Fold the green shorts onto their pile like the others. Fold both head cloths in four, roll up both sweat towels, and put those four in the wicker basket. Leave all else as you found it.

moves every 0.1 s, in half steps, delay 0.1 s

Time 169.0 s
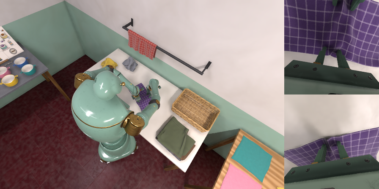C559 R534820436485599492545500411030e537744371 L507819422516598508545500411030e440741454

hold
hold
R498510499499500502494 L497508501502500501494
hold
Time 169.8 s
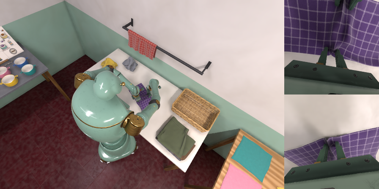C559 R534820436485599492545500411021e537744372 L507819422516598508545500411021e440741454

hold
hold
R499508497499500502494 L499508502500500500494
hold
hold
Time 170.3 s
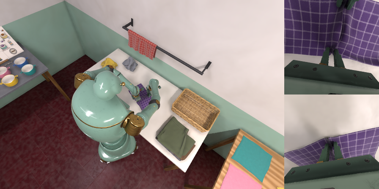C559 R534820436485598492545499411015e537744372 L507819422516598508545500411016e439741454

hold
R500510500500502500495 L499508502499500502494
hold
hold
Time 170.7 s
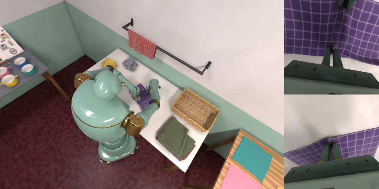C559 R534820436485598492545500411011e537744372 L507819422515599508545500410010e440741454

hold
R499508497502500501496 L500508500500500500497
hold
hold
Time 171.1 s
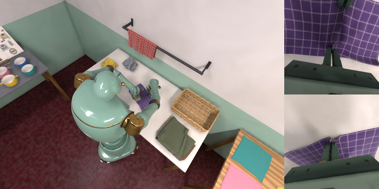C559 R533820436485599493545500411005e538744371 L507819422515599508544500410006e440741454

hold
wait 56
R501504498 L499504502
R501498498497500501500 L499498502
R501486498 L499486502
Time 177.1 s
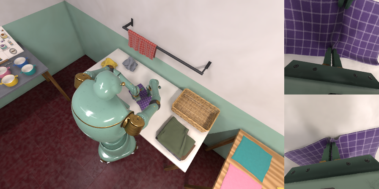C559 R534820436484599493545500410005e538744371 L507819422515599508544500410005e440741454

R499470497500500500495 L500472500500500500495
R499458497 L499458497
R499452497 L501452498
R498448499 L500450500
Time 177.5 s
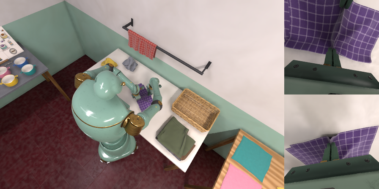C559 R534812435485599492545500410002e542742369 L507810422515599508544500410002e440736456

R500448500 L499448502
R500446500499502502500e523472494 L500446500502502501500
R501444498502506501500 L503444499504506502500
R504444496504508502500 L506442501504508502500
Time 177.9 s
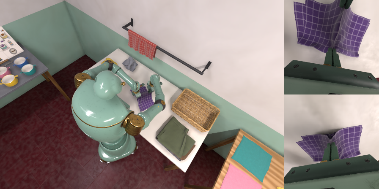C559 R534800436485599494543501410002e548737367 L507798422515598509542501409002e441729459

R509444491503508504500 L506442501504510502500
R512446490503510504500 L508448502504510502500
R512450490504510502500 L510454503505510503500
R513460491505512503500 L510462503505512503500
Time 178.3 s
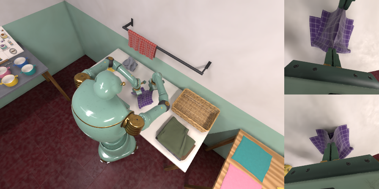C559 R536788434483598498536504407002e555732363 L509787423515598511535505407002e443720460

R513470491505514503500 L510470503505516503500
R513476491506518501500 L511474505506518501500
R515476492507518499500 L512476508508518502500
R515476492506518501500 L512478508508518502500
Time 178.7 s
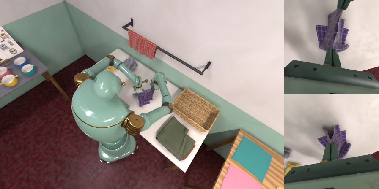C559 R540782432482598505524509403002e560730358 L511781424515598514523510403002e445716460

R516478490508520502500 L513478509508518502500
R518480491509520500500 L517480511506518501500
R518482491507518499500 L517482511506518501500
R518482491506518501500 L516484513509518500500
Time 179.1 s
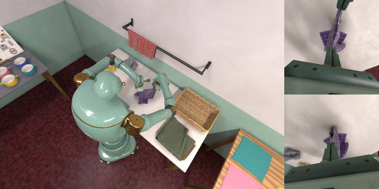C559 R543778430483598513511515402002e563730353 L514777426516597516511515402002e447714460

R518484491508518502500 L518484514509518500500
R521486490509518500500 L519486512508520502500
R521488490507520499500 L519488512508520502500
R519492489506520501500 L520492514507518499500
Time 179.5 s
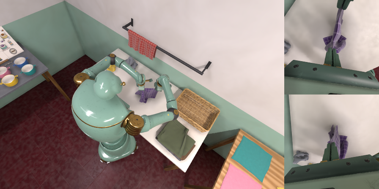C559 R548774428486597522495521402002e567729345 L519773430517596521494522403002e449712459

R519494489506518501500 L520494514507518499500
R521496490510518498500 L521496511509518500500
R522496493511518496500 L522496509510518498500
R522498491509518496500 L524498510511516496500
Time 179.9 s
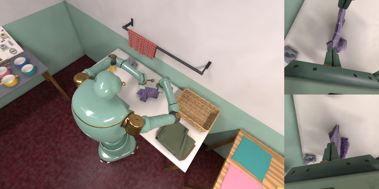C559 R553773426491595530481528406002e569729339 L524773432521595524481528406002e450713458

R522498491509516496500 L527498514509516496500
R523498494511516496500 L529498513509518496500
R526498493512518495500 L530498511512518495500
R526498493510518494500 L531498509512516495500
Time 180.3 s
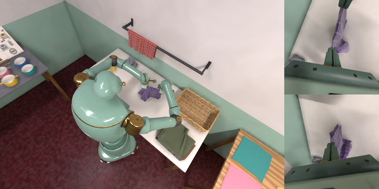C559 R559773425499593538470536411002e570731333 L530772435527592528470536412002e452714456

R528498494510516494500 L533498510512516495500
R528498494510516494500 L536498509512516495500
R528498494512518495500 L538498510510516494500
R528496494512518495500 L538496510510518494500
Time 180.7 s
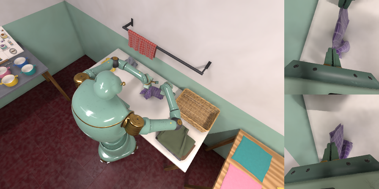C559 R565773423508589544461544419002e571731328 L538772438534588532461544419002e455716453

R527496496509516496500 L537496507512518495500
R529498497509516496500 L538498508512516495500
R531498496510518494500 L539498511509516496500
R530498495510518494500 L538498510509518496500
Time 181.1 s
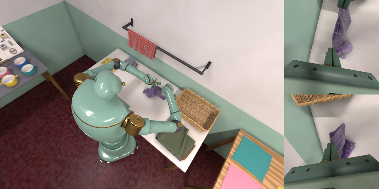C559 R572772423518585549452551428002e571732324 L547772440541585534452551429002e458717450

R527498496512516495500 L538498510512518495500
R530498495511516492500 L538498508511516492500
R530500495511518492500 L540500509509516491500
R530504495509518491500 L540504509509516491500
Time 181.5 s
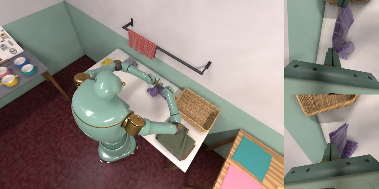C559 R578772422528580553447559439002e571734321 L556772442549580534446559440002e461719447

R530508497509516491500 L540508509509516491500
R530512497509516491500 L541512507509516491500
R529516497508516493500 L541514507507516490500
R523514498506512492500 L535514506507514490500
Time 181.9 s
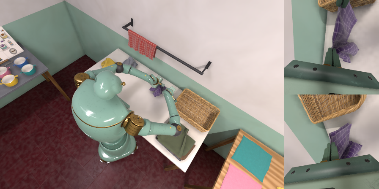C559 R584775421539575553444565449002e570736320 L564774444557575533444565449002e463721444

R519510498505510494500 L527510505506510492500
R514506498504508496500 L518506505503506495500
R507504499 L511504501502504496500
R503502499501502498500 L504502500
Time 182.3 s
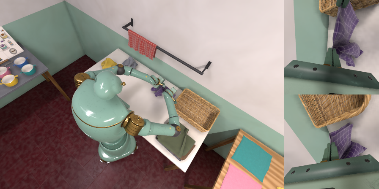C559 R589777421545572553443569455002e569738320 L570776445563571532444569455002e465723441

L500500500500502500500
hold
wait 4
R498498499
R496492500499500502500 L496494500499498502500
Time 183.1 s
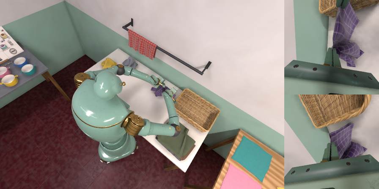C559 R589777421546571553443569456002e569739320 L570776445563571531443569456002e465723441

R491484500498498504500 L489486499
R484474501496496503500 L483472498498498504500
R479462503496496504500 L474462498495496506500
R470450505494494508500 L464452500491494509500
